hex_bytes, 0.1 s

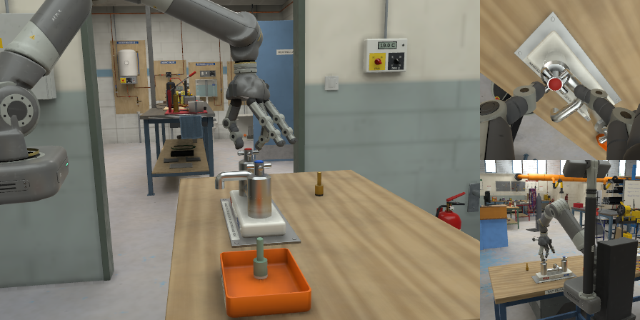R 20 162 1107, 3 100 -2, 79 -4 -62, 41, tips 0 -34 175, 30 116 165, 0 31 178, -30 118 163. Camera 349, 0 19 98, 100 3 0

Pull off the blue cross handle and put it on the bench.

73D8C37D681180380EBD4800800800800800800800800800800800800
